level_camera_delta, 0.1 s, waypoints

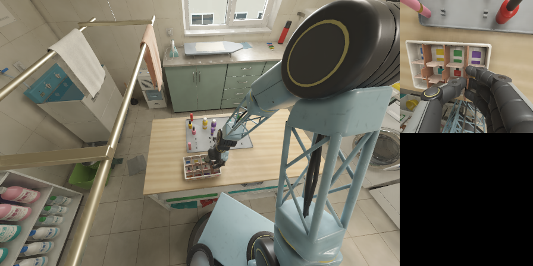R 81 792 357, -16 99 0, 98 16 14, 0, tips 0 -11 176, 30 6 177, 0 11 179, -30 7 176. Base. Head 31 53. Camera 874, 0 80 60, 100 0 0

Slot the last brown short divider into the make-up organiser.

R493500499502500484500t500508497i500501500m500490496r500500501 B500500500 E499500
